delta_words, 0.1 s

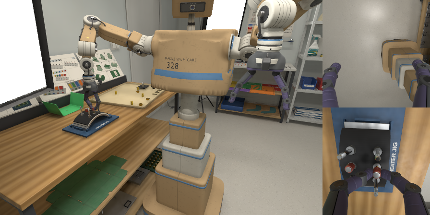R -379 377 938, -1 100 0, 90 1 -44, 10, tips 0 -13 146, 0 14 146. L 288 200 521, 0 100 0, -90 0 43, 126, tips 0 75 146, 0 -74 147. Base. Camera 485, -1 38 93, 100 2 0

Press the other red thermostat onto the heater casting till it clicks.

R down 2 near 2 tipnear 1 tipleft 4 close 10t500512494i500482493 L right 0 B500500500
